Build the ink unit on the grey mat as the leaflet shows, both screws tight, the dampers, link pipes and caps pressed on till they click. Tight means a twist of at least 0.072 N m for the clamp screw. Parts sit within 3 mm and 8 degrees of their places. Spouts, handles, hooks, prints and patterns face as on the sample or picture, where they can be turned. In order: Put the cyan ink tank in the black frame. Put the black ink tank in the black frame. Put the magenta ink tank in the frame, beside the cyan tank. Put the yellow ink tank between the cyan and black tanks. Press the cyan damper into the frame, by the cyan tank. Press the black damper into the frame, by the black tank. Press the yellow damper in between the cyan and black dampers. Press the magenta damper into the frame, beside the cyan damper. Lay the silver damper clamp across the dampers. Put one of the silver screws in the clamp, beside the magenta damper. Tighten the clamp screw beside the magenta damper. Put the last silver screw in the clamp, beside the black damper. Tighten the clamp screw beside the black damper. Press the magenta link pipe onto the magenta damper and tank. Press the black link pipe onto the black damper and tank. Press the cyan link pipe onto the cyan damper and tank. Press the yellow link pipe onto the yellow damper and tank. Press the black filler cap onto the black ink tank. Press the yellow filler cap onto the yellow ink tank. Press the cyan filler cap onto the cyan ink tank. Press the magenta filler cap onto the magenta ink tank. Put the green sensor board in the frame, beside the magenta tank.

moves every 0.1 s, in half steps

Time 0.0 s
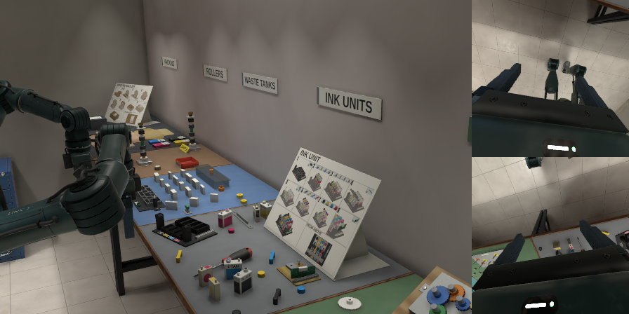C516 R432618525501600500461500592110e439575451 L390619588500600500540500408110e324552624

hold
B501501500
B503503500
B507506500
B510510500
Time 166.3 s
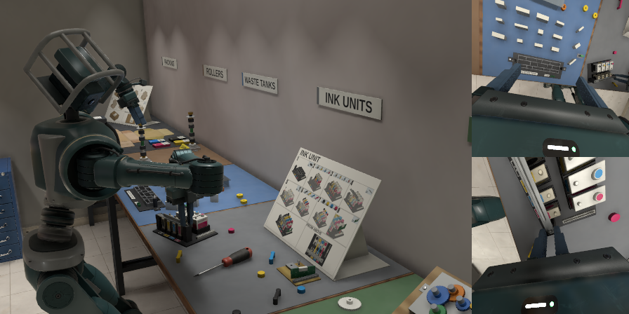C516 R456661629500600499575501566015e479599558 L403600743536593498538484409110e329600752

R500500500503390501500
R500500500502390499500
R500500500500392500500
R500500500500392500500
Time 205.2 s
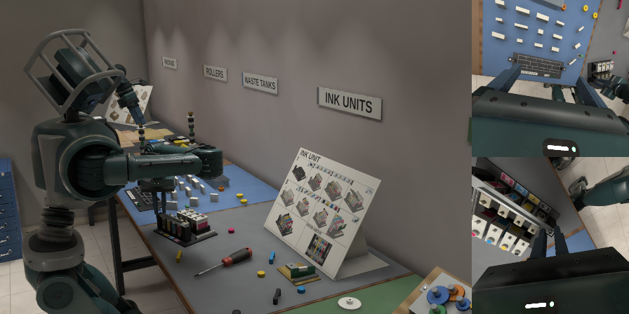C516 R430661656500600500400500492015e477601598 L403600743536593498538484409110e329600752

hold
hold
R500500500500500500500
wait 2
R500500500500500500492
hold
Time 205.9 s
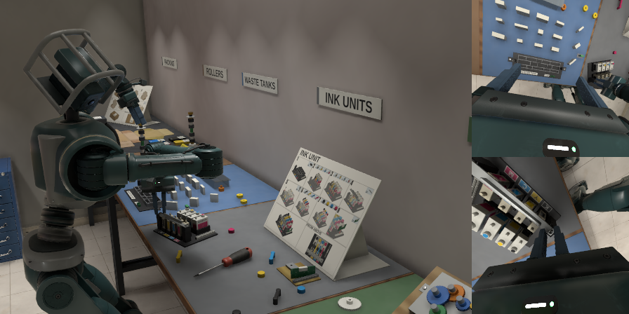C516 R430661656500600500401500487014e477600598 L403600743536593498538484409110e329600752

hold
hold
R500500500500508500500
R500500500500546500497
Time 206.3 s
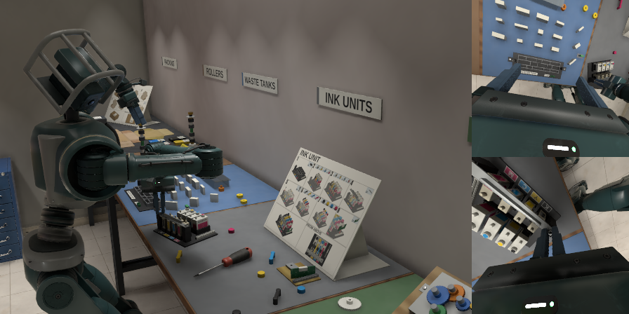C516 R430661656500600500401500489008e477601598 L403600743536593498538484409110e329600752

R500500500500586500500
R500500500500606500500
R500500500500608500500
R500500500498610501500
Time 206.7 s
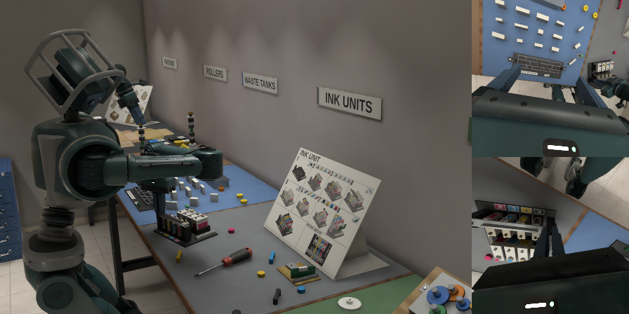C516 R430661656500600500417500556007e477602597 L403600743536593498538484409110e329600752

R500500500498610501500
R500500500500610500500
R500500500499610498500
R500500500498610501500
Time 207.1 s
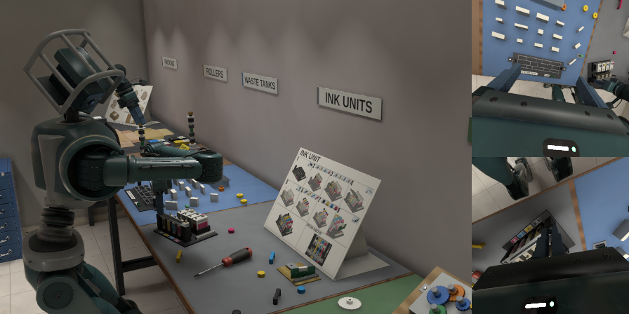C516 R430661656500600500482500598007e477604597 L403600743536593498538484409110e329600752

R500500500498610501500
R500500500500610500500
R500500500499610498500
R500500500497610499500
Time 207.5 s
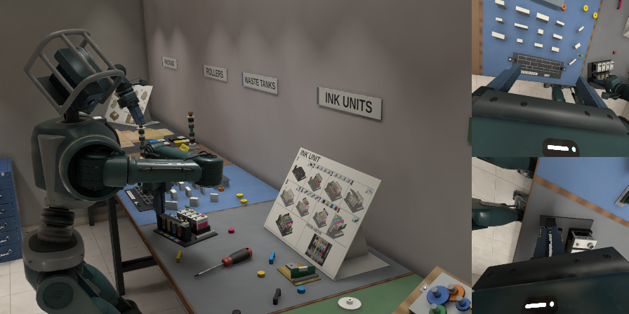C516 R430661656500600500559500581007e477607597 L403600743536593498538484409110e329600752

R500500500498604501500
R500500500500580500500
R500500500500554500500
R500500500500540500500
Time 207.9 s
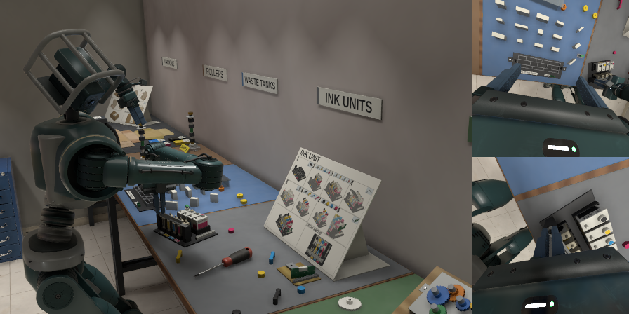C516 R430661656500600500594500533007e477609597 L403600743536593498538484409110e329600752

R500500500500536500500
R500500500500536500500
R500500500500540500500
R500500500500564500500
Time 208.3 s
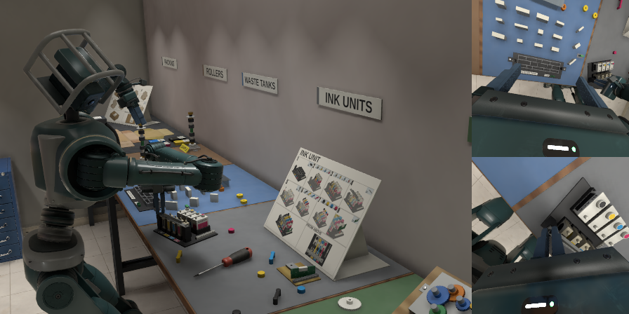C516 R430661656500600500600500506007e476610597 L403600743536593498538484409110e329600752

R500500500497592499500
R500500500497606499500
R500500500500610500500
R500500500500610500500
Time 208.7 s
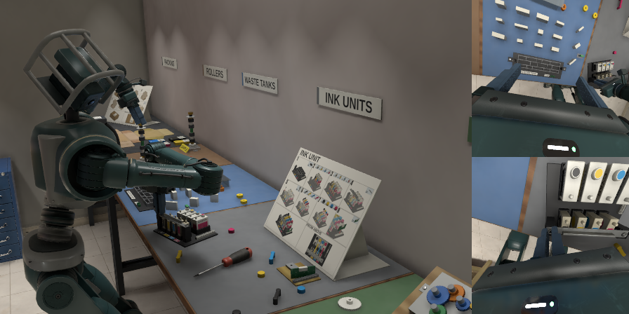C516 R431661656500600500579500438007e476613597 L403600743536593498538484409110e329600752

R500500500498610501500
R500500500498610501500
R498502501499610498500
R498502501499610498500
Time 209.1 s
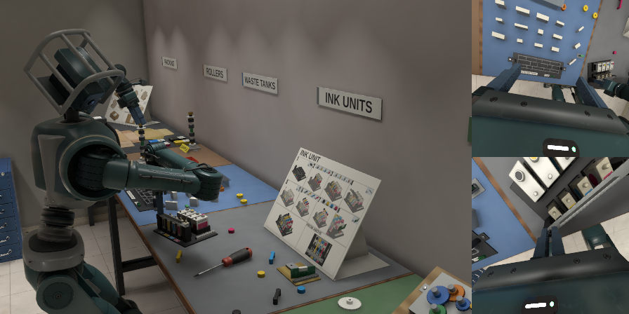C516 R431661656500600500510500400007e475617597 L403600743536593498538484409110e329600752

R498502501498604501500
R500502500498566501500
R500500500500524500500
hold
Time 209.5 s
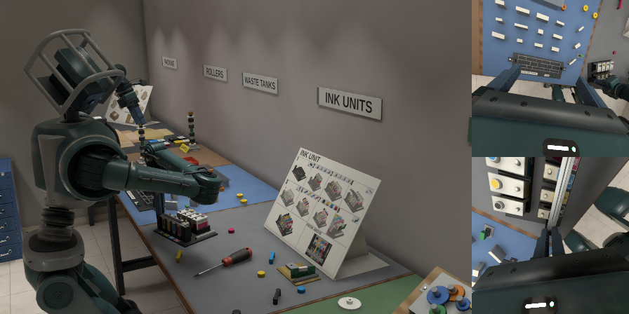C516 R431661656500600500461500408007e474619597 L403600743536593498538484409110e329600752

hold
R500500500500500500508
hold
hold
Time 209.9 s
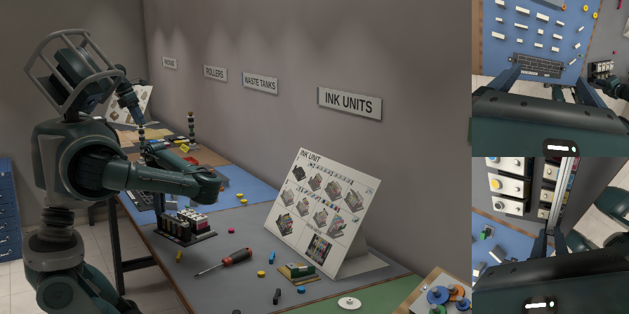C516 R430661656500600500461500408015e474619597 L403600743536593498538484409110e329600752

hold
R500500500500476500500
R500500500500432500500
R500500500500402500500
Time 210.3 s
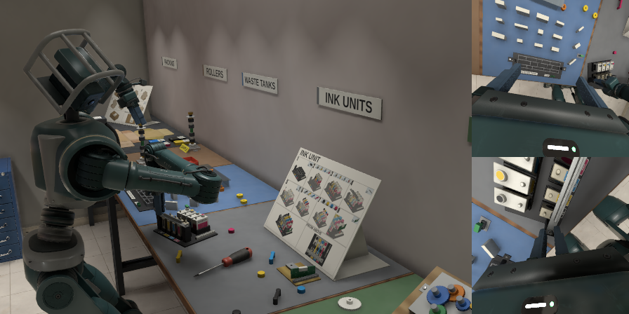C516 R430661656500600500482500402015e474618597 L403600743536593498538484409110e329600752

R500500500501392502500
R500500500501390502500
R500498500502390499500
R500500500502390499500
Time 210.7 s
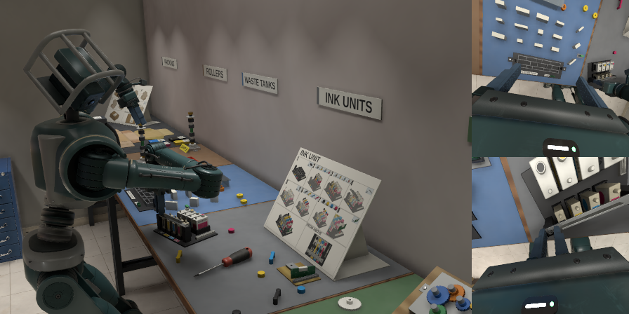C516 R431661656500600500558500418015e476614597 L403600743536593498538484409110e329600752

R500500500500390500500
R500500500501390502500
R500500500501390502500
R500500500502390499500
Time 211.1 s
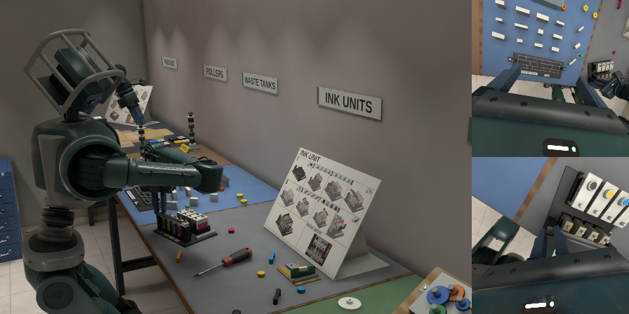C516 R431661656500600500599500486015e476611597 L403600743536593498538484409110e329600752

R500500500502390499500
R500500500500390500500
R500500500501390502500
R500500500501390502500
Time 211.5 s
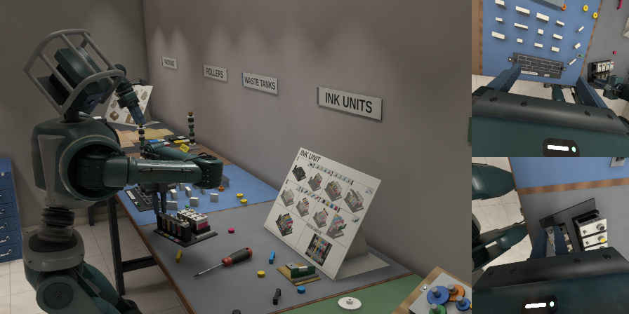C516 R430661656500600500579500561015e477608597 L403600743536593498538484409110e329600752

R500500500500390500500
R500500500502392499500
R500500500503392501500
R500500500500390500500
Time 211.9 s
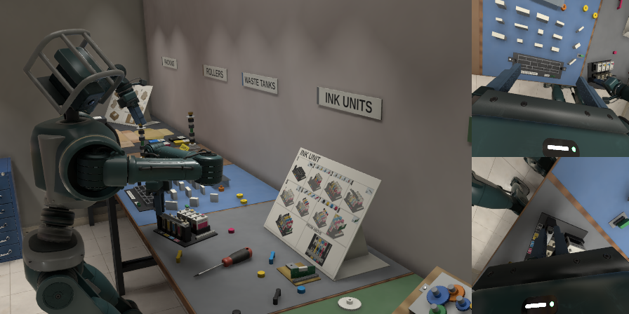C516 R430661656500600500511500599015e477605597 L403600743536593498538484409110e329600752

R500500500500390500500
R500500500500390500500
R500500500501390502500
R500500500501390502500
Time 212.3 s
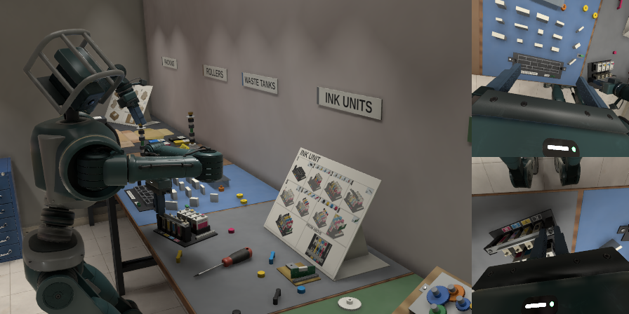C516 R430661656500600500436500577015e477603597 L403600743536593498538484409110e329600752

R500500500502390499500
R500500500502390499500
R500498500500390500500
R500500500500414500500
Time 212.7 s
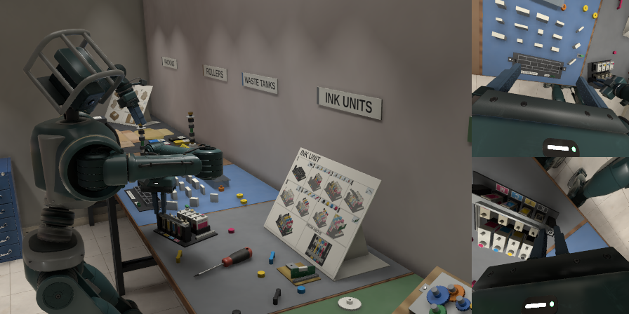C516 R430661656500600500400500507015e477601598 L403600743536593498538484409110e329600752

R500500500500458500500
R500500500500488500500
hold
hold
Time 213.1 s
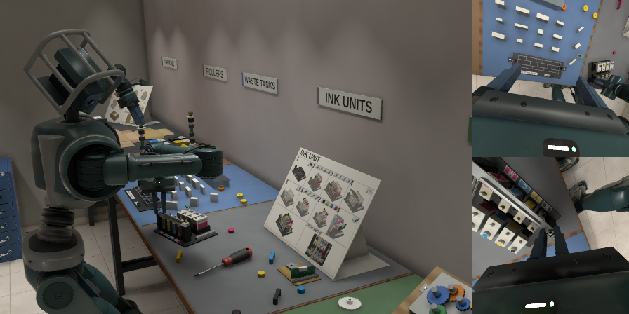C516 R430661656500600500401500487015e477601598 L403600743536593498538484409110e329600752

R500500500500502500492
hold
R500500500500500500500
hold
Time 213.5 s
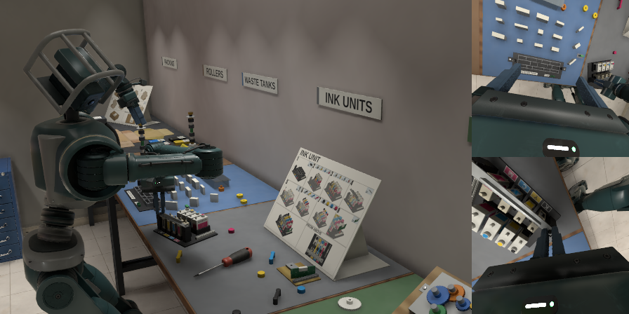C516 R430661656500600500401500488008e477601598 L403600743536593498538484409110e329600752

R500500500500524500500
R500500500500566500497
R500500500500598500500
R500500500500610500500
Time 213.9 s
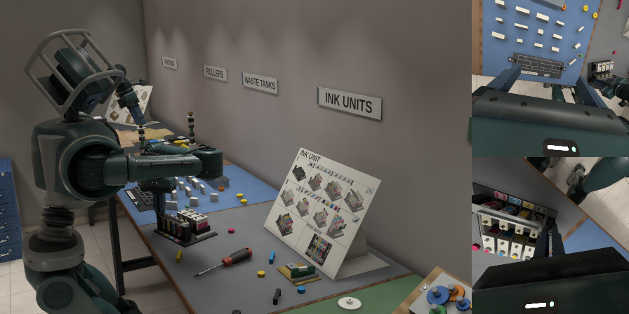C516 R430661656500600500408500538007e477602598 L403600743536593498538484409110e329600752

R500500500498610501500
R500500500498610501500
R500500500497610499500
R500500500499610498500
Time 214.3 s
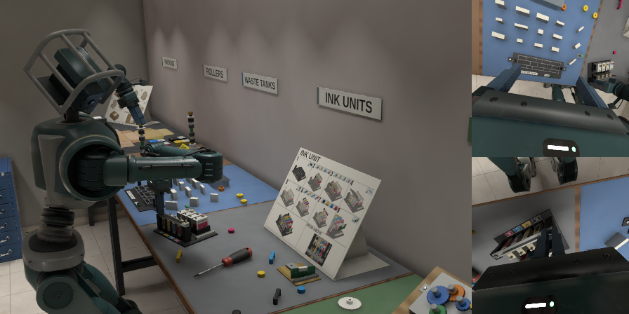C516 R430661656500600500464501593007e477604598 L403600743536593498538484409110e329600752

R500500500500610500500
R500500500500610500500
R500500500500610500500
R499500498498608501500
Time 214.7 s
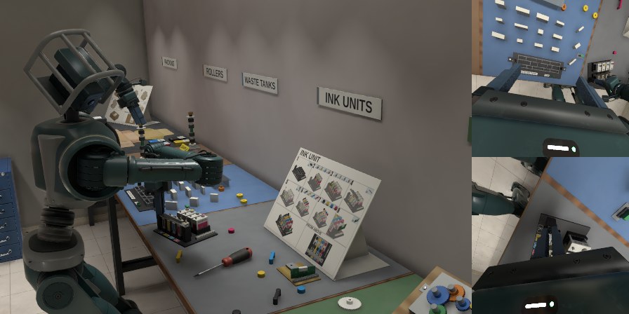C516 R430661656500600500542500591007e477606597 L403600743536593498538484409110e329600752

R499500498498610501500
R500502500497610499500
R500502500499610498500
R500502500500610500500e499506498
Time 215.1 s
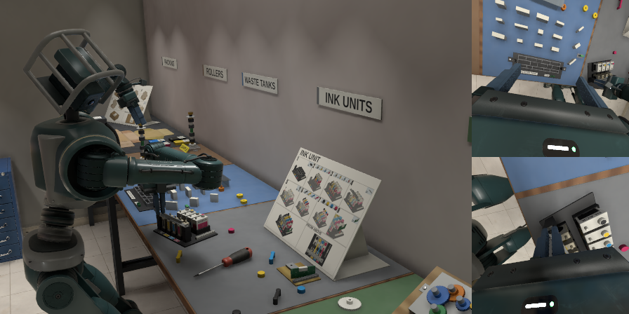C516 R430661656500600500594500533007e477609597 L403600743536593498538484409110e329600752

R500502500500610500500
R502502499498610501500
R502502499498610501500
R502502499497610499500
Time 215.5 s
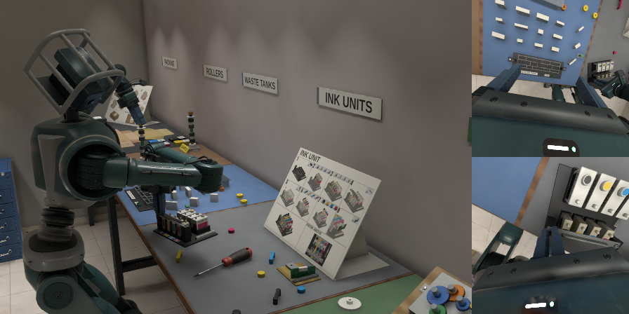C516 R430661656500600500589500455007e476611597 L403600743536593498538484409110e329600752

R502502499497610499500
R500502500499610498500
R500502500499612498500
R500502500498610501500
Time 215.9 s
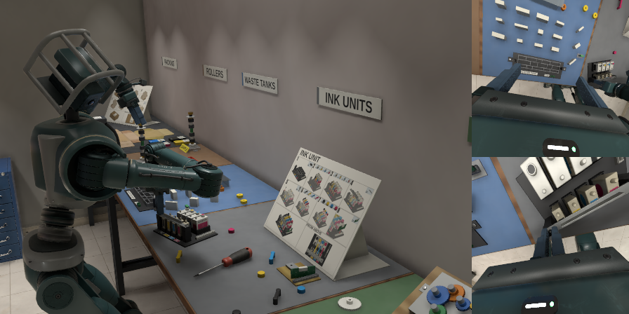C516 R430661656500600500529500404007e476614596 L403600743536593498538484409110e329600752

R502502499498610501500
R502502499497610499500
R502502499499586498500
R500502500500542500500
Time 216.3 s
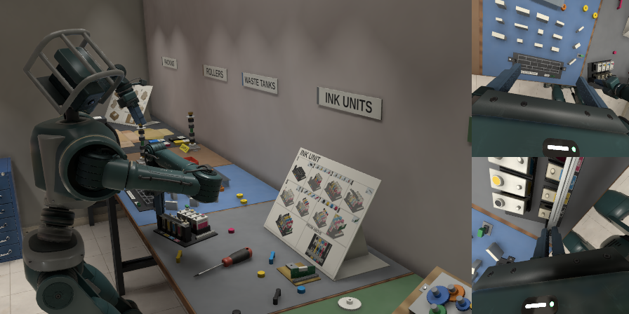C516 R430661656500600500463500407007e475618596 L403600743536593498538484409110e329600752

R500502500500512500500
hold
hold
R500502500498498501508
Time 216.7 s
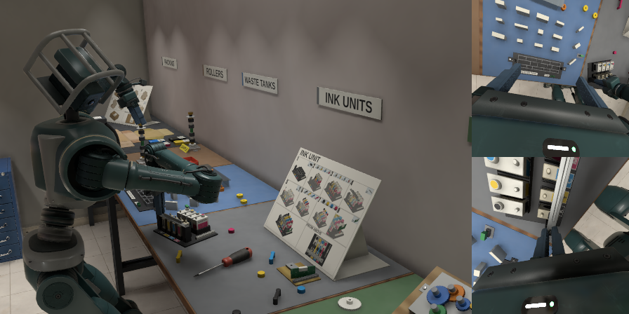C516 R431661656500600500460500408009e475618596 L403600743536593498538484409110e329600752

hold
R500500500
hold
R500498500502476499500
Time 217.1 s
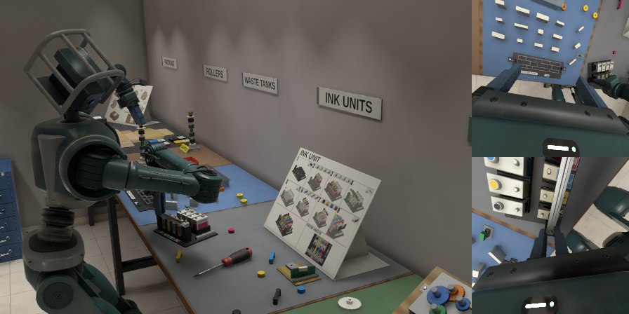C516 R431661656500600500462500407015e475618596 L403600743536593498538484409110e329600752

R500500500502432499500
R500500500500402500500
R500500500500392500500
R500500500500390500500
